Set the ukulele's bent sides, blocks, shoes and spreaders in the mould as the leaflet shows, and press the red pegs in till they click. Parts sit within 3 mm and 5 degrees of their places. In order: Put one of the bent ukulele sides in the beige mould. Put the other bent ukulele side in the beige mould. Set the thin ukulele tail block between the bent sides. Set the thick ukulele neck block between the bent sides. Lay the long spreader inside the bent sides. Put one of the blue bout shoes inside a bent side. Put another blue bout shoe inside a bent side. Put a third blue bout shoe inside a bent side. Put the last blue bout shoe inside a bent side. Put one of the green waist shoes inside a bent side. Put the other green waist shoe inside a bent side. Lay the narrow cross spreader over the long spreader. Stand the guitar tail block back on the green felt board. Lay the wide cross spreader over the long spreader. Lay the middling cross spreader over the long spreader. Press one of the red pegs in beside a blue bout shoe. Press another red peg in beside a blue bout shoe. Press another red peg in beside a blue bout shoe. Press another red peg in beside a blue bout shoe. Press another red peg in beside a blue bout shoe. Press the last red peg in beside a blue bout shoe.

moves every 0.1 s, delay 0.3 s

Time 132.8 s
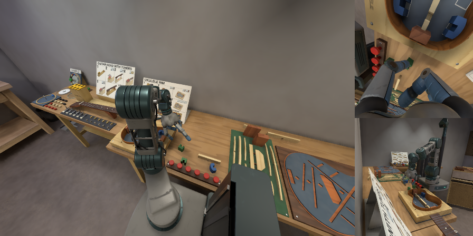C543 R497646368522595478574498568056t500472663i476500599m500547658r374500636e471550322 E431543

R535501475502543500500
R536501473502542500500
R536501472502542500500
R536501471502542500500
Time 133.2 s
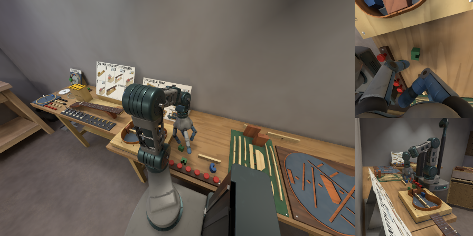C543 R511646358504596472599499511056t500472663i476500599m500547658r374500636e476550322 E431543

R536502469502542499500
R537502466502542498500
R539501464501543498500
R540502462501542498500
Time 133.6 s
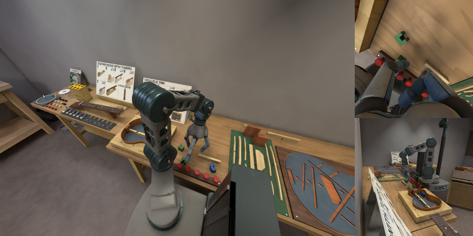C543 R526647346488597478587500451056t500472663i476500599m500547658r374500636e483550322 E431543

R541503461501539498500
R537504464501534498500
R528507473500524499500
R517509483500514499500
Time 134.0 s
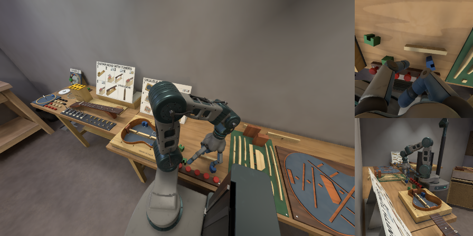C543 R542648331480597490542500409056t500472663i476500599m500547658r374500636e492550321 E431543

R508505493
R502501498
hold
R499500501500500500500
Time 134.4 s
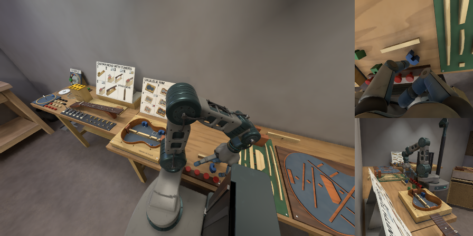C543 R552651321479598498512500401056t500472663i476500599m500547658r374500636e503551320 E431543

hold
R500500500
Rt500499498m500494500
Rt500490497m500492502
Rt500490497m500492502
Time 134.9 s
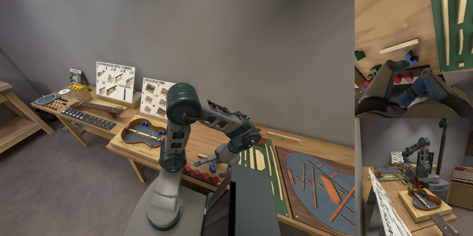C543 R552651321479598498512500401056t500472663i476500599m500547658r374500636e503551320 E431543

Rt500489496m500491501
Rt500489497m500488499
Rm500487499
Rm500488498
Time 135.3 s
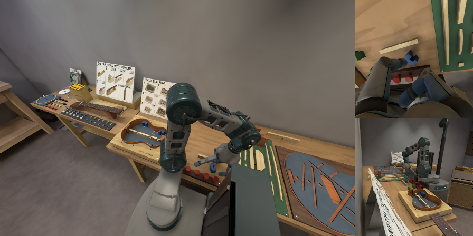C543 R553651321479598498512500401057t500463660i476500599m500539660r374500636e503551320 E431543

Rt500498500
hold
hold
R499508501
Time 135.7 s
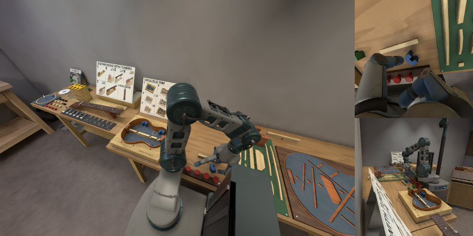C543 R553651321479598498512500401053t500453657i476500599m500525658r374500636e503551320 E431543

R499517502
R500523502
R500524502
R500521501
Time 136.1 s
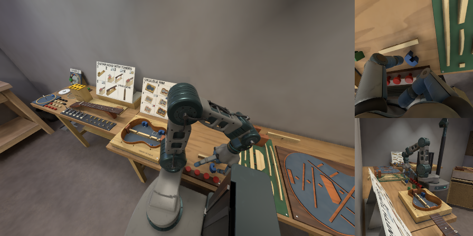C543 R552653321479598498512500401051t500453657i476500599m500523658r374500636e504551320 E431543

R499516500500499499500
R500508500
R500502500
hold
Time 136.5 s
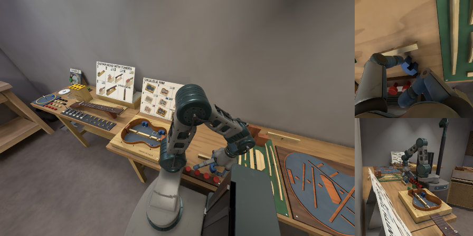C543 R552662322479598498512500401051t500453657i476500599m500523658r374500636e510552320 E431543

hold
Rt500506500m500492500
hold
Rm500493500
hold
